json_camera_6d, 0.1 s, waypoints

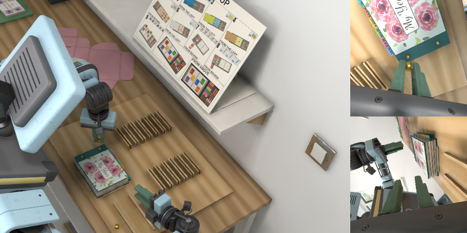R -112 237 1518, -70 -46 54, -2 78 63, 24. L -260 76 1668, -10 68 72, -99 -13 -1, 13. Base. Camera 1380, 10 -69 -72
{"right": {"position": [-0.112, 0.237, 1.518], "rotation": [0.710, -0.434, 0.554, -0.016, 0.777, 0.630], "gripper": 0.024}, "left": {"position": [-0.260, 0.076, 1.668], "rotation": [-0.088, 0.719, -0.690, -0.991, -0.131, -0.009], "gripper": 0.013}, "base": [0.000, 0.000, 0.000]}

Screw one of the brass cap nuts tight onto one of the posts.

{"right": {"position": [-0.112, 0.237, 1.518], "rotation": [0.702, -0.446, 0.556, -0.011, 0.773, 0.634], "gripper": 0.024}, "left": {"position": [-0.262, 0.092, 1.685], "rotation": [0.171, 0.729, -0.663, -0.980, 0.058, -0.189], "gripper": 0.000}, "base": [0.000, 0.000, 0.000]}
